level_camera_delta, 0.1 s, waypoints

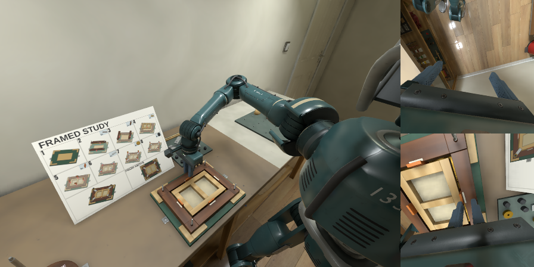R -13 563 523, 0 100 -1, -67 1 74, 19. L 141 375 -98, 0 100 0, 21 0 -98, 110. Base. Camera 1432, 4 57 82, 100 -6 0

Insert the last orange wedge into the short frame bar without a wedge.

R494491547500500500501 L500500500 B500500500
